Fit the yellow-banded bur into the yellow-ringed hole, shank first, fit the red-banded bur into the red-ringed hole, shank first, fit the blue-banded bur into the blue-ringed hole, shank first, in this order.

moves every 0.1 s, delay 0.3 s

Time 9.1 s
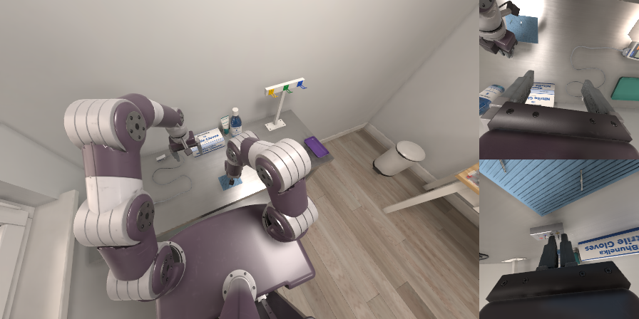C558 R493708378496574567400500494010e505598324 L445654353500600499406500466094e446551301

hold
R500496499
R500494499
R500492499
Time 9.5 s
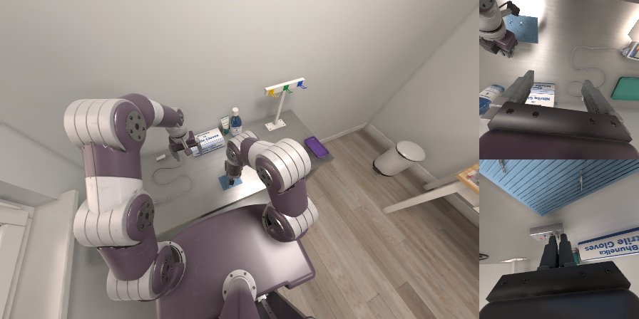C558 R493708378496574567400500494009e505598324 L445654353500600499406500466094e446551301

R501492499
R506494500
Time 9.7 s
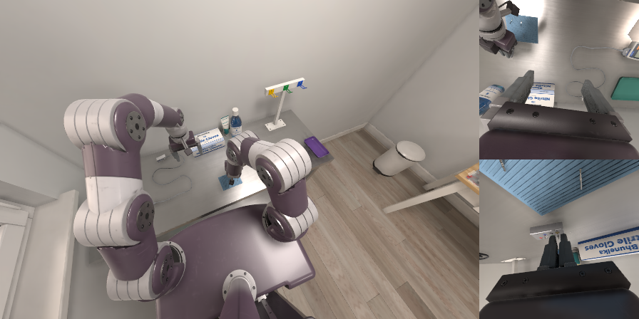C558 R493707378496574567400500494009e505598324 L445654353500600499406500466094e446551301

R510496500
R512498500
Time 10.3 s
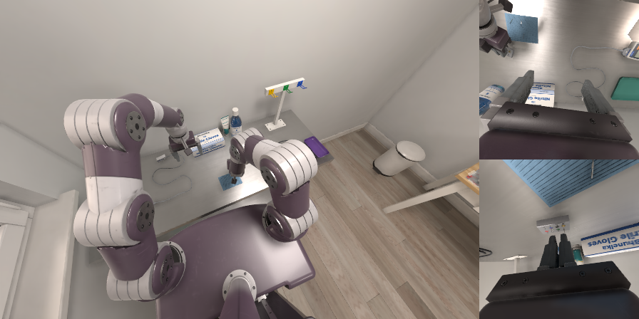C558 R497705379496574567400500494009e508595324 L445654353500600499406500466094e446551301

hold
hold
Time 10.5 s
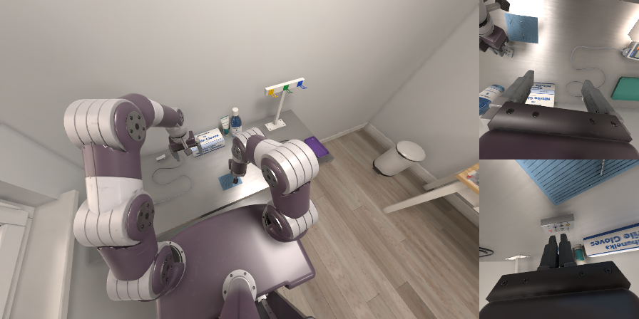C558 R498705379496574567400500494009e509595324 L445654353500600499406500466094e446551301

hold
hold
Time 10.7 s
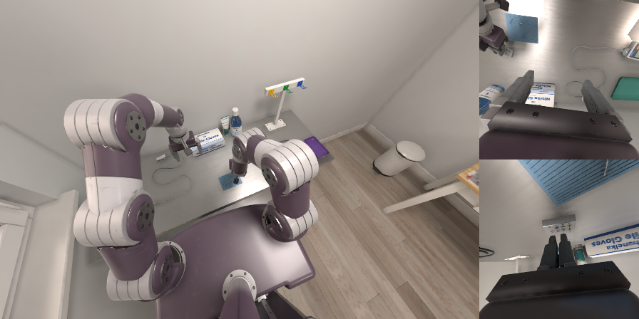C558 R499705379496574567400500494009e510595324 L445654353500600499406500466094e446551301

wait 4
R500503499
R500506499
R500505499
R500503499
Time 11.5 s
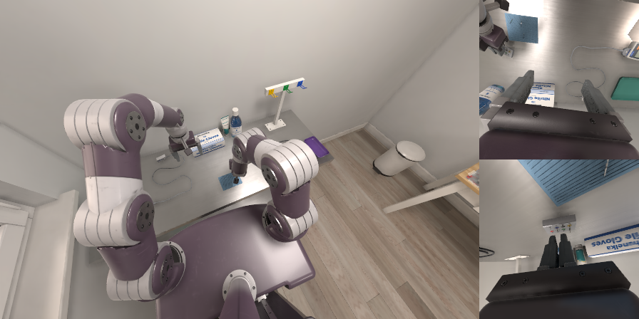C558 R499705379496574567400500494009e510595324 L445654353500600499406500466094e446551301

hold
hold
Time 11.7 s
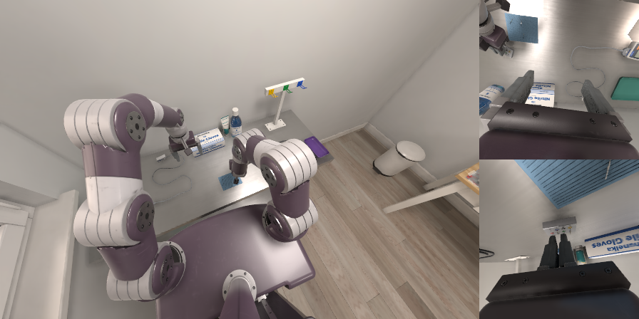C558 R499707379496574567400500494009e510597325 L445654353500600499406500466094e446551301

hold
R501499499500500500497
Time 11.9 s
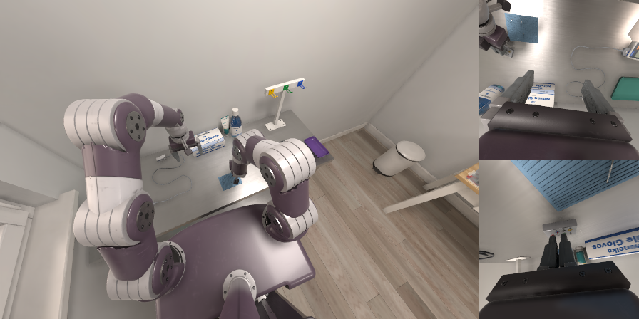C558 R499708379496574567400500494009e509597325 L445654353500600499406500466094e446551301

hold
hold
R500499499500500500497
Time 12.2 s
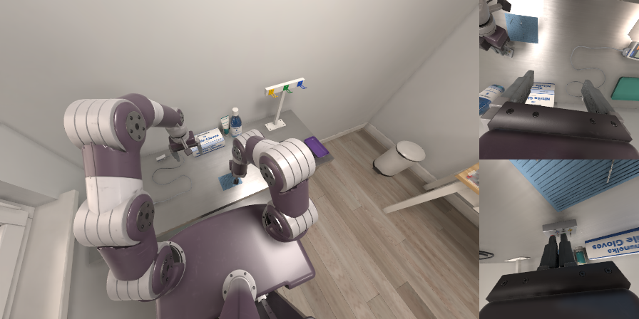C558 R499708379496574567400500494009e509597325 L445654353500600499406500466094e446551301

hold
hold
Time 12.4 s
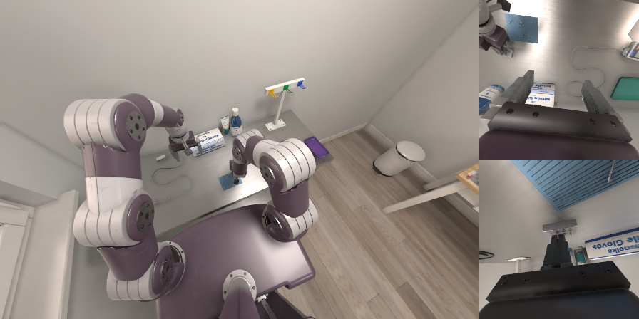C558 R499708379496574567400500494002e510597325 L445654353500600499406500466094e446551301

R500496499
R500493499
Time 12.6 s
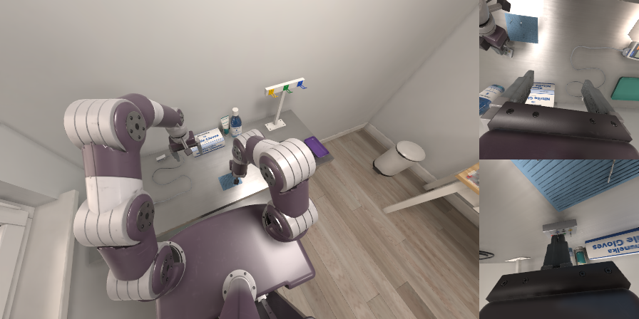C558 R499708379496574567400500494000e510597325 L445654353500600499406500466094e446551301

R500491499
R501491499
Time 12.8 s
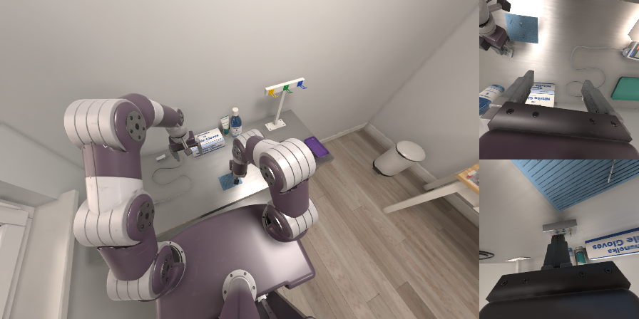C558 R499708379496574567400500494000e510597325 L445654353500600499406500466094e446551301

R504493503
R507498507
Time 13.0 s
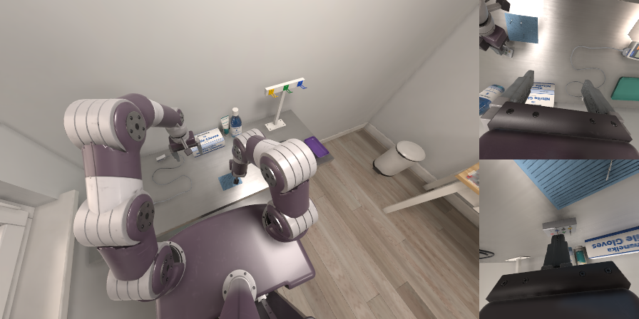C558 R499706379496574567400500494000e510596325 L445654353500600499406500466094e446551301

R507500507
R505501505
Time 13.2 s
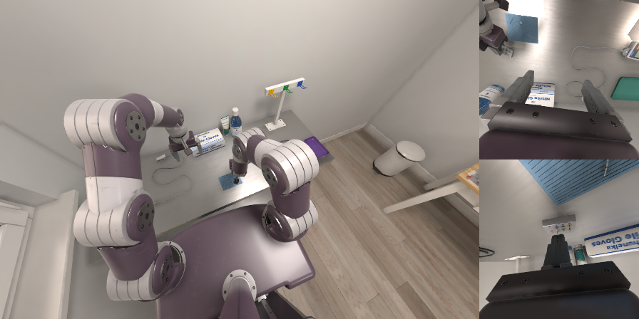C558 R499705379496574567400500494000e510595324 L445654353500600499406500466094e446551301

R503500502
R502499500
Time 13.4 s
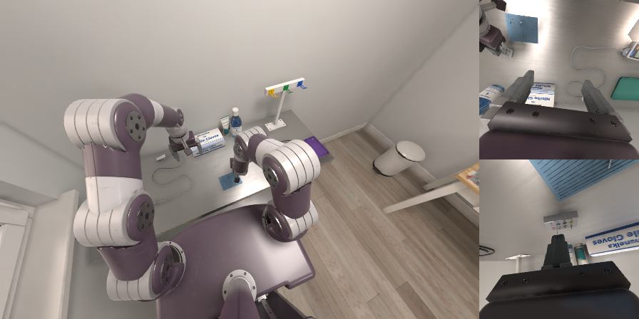C558 R500704380496574567400500494000e511594325 L445654353500600499406500466094e446551301

hold
hold
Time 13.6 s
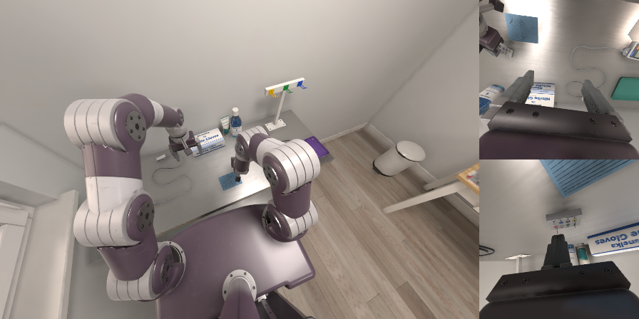C558 R501705382496574567400500494000e512595326 L445654353500600499406500466094e446551301

hold
hold
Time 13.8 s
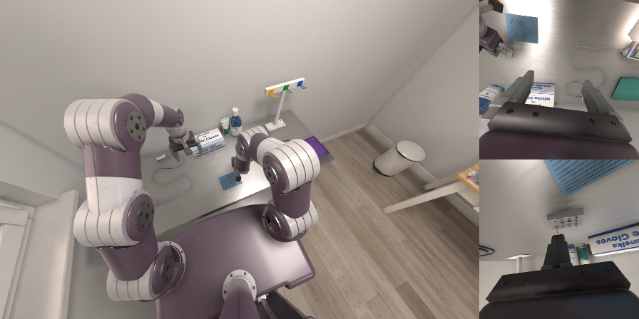C558 R502705382496574567400500494000e512595326 L445654353500600499406500466094e446551301

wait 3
R500500499
R500501499
R500501499
R500501499
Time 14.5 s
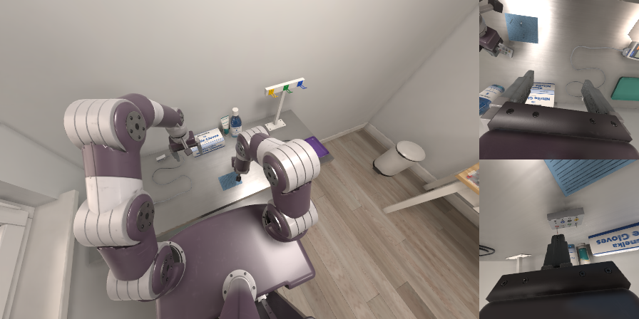C558 R502705382496574567400500494000e512595326 L445654353500600499406500466094e446551301

hold
R500500499
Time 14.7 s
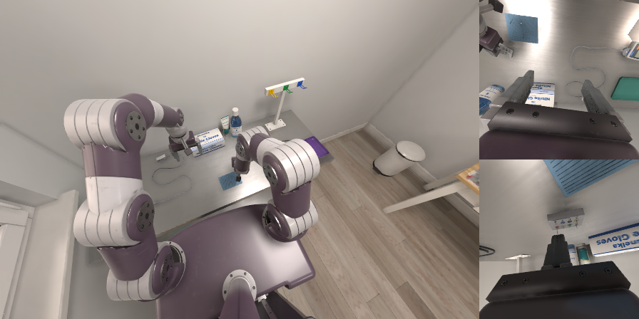C558 R502705382496574567400500494000e512595326 L445654353500600499406500466094e446551301

hold
R500500499
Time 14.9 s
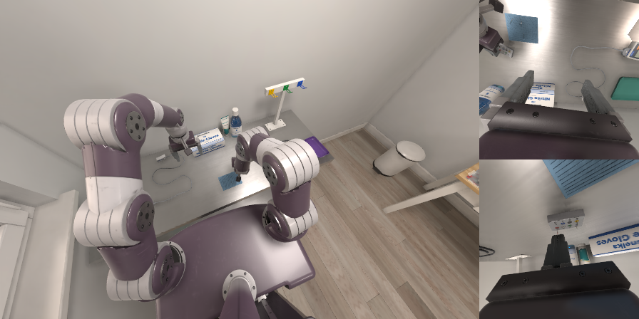C558 R502705382496574567400500494000e512596326 L445654353500600499406500466094e446551301

R500500500
R500501499
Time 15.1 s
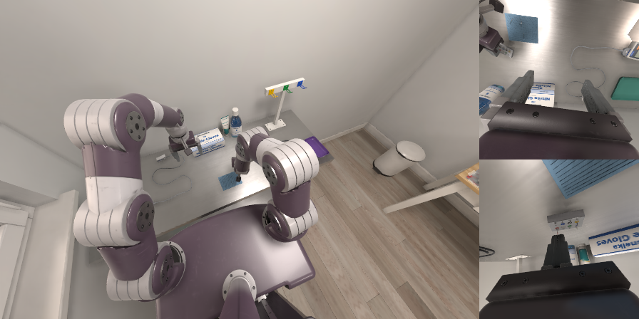C558 R502706382496574567400500494000e512596326 L445654353500600499406500466094e446551301

R500500499
hold
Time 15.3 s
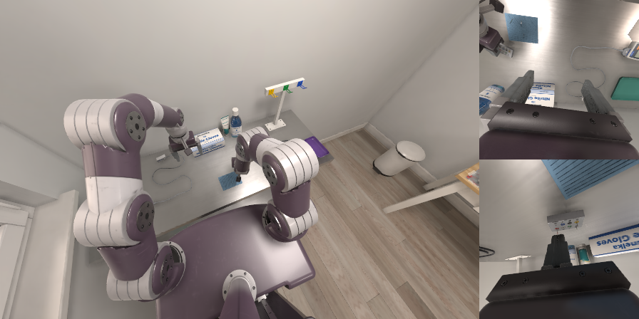C558 R502706382496574567400500494000e512596326 L445654353500600499406500466094e446551301

hold
R500501499
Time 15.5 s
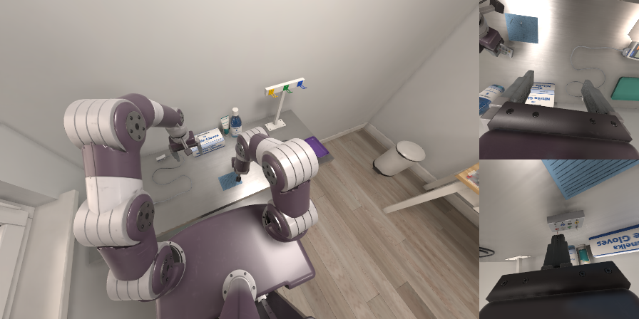C558 R502706382496574567400500494000e512596326 L445654353500600499406500466094e446551301

R500502499
R500502499
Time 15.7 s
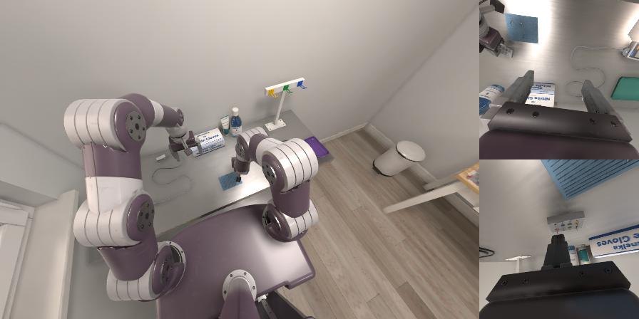C558 R502706382496574567400500494000e512596326 L445654353500600499406500466094e446551301

R500502500
hold
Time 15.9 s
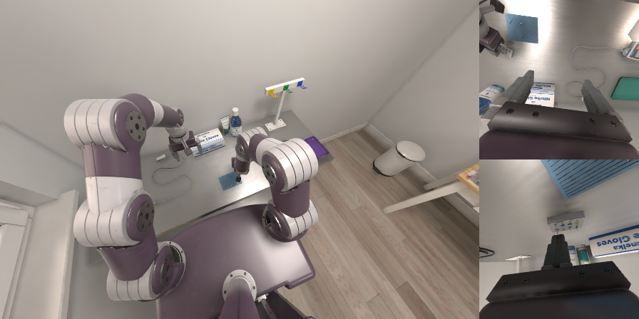C558 R502706382496574567400500494000e512597326 L445654353500600499406500466094e446551301

R500501499
hold
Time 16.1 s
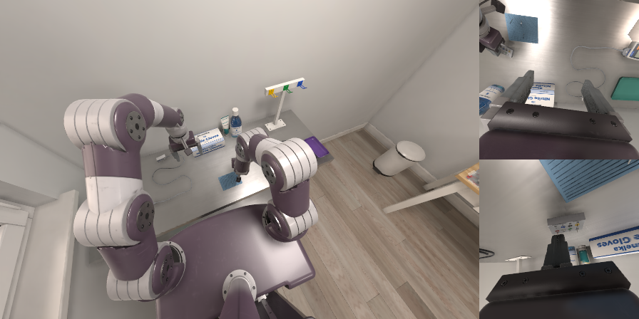C558 R502707382496574567400500494000e512597326 L445654353500600499406500466094e446551301

hold
hold
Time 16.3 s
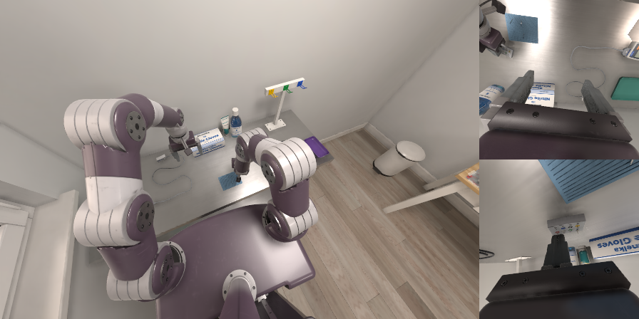C558 R502708382496574567400500494000e512598327 L445654353500600499406500466094e446551301

R500500498500500500510
R500500498500500500509
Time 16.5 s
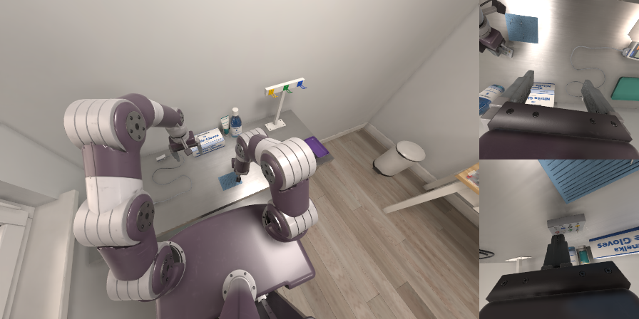C558 R501708382496574567400500494000e512598327 L445654353500600499406500466094e446551301

hold
hold
hold
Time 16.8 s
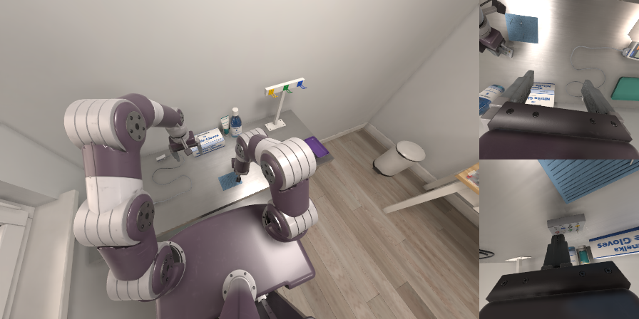C558 R502708382496574567400500494008e512598327 L445654353500600499406500466094e446551301

hold
R500497500
R500494500
R500492499
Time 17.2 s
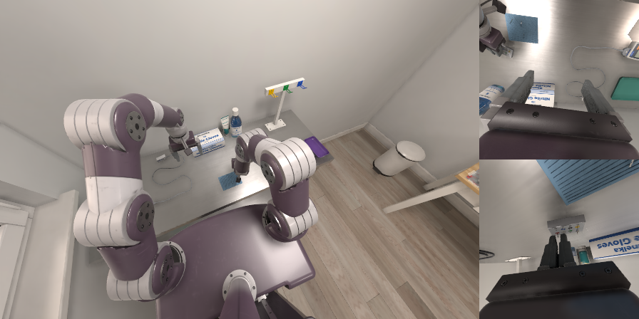C558 R502708382496574567400500494008e512598327 L445654353500600499406500466094e446551301

R499492499
R493494499
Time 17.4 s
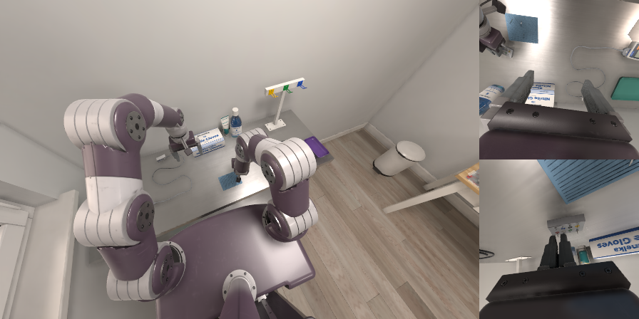C558 R501707382496574567400500494008e512598327 L445654353500600499406500466094e446551301

R486496498
R482498498
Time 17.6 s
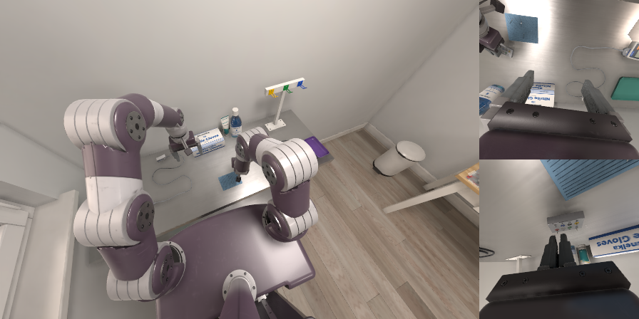C558 R501706382496574567400500494008e512596326 L445654353500600499406500466094e446551301

R482499498
R487500498
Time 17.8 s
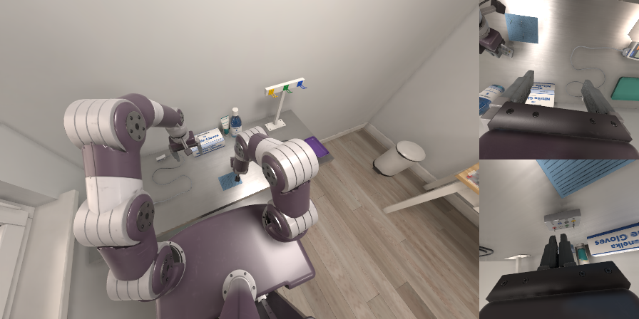C558 R500705382496574567400500494008e511595326 L445654353500600499406500466094e446551301

R492501498
R497501499
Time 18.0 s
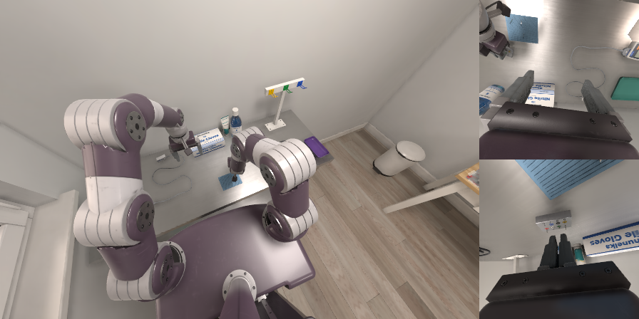C558 R496705382496574567400500494008e509595325 L445654353500600499406500466094e446551301

R499500499
hold
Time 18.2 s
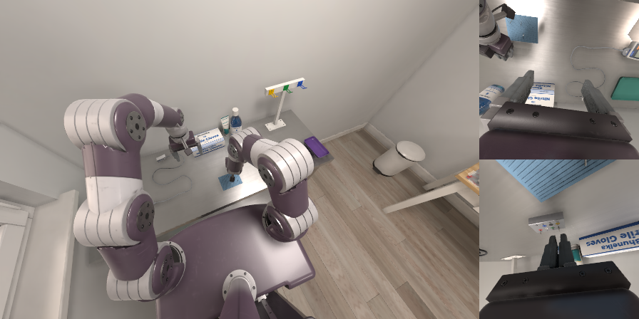C558 R493705381496574567400500494008e507596325 L445654353500600499406500466094e446551301

hold
hold
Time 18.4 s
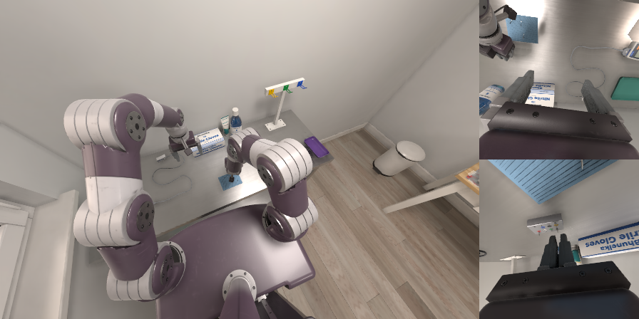C558 R493705381496574567400500494008e506596325 L445654353500600499406500466094e446551301

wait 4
R500502500
R500506500
R500506500
hold
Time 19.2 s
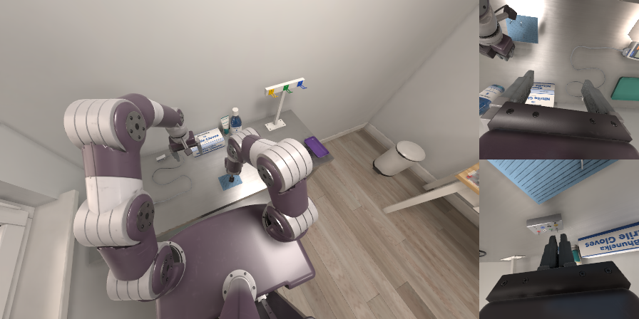C558 R493705381496574567400500494008e506596325 L445654353500600499406500466094e446551301

R500500499
hold
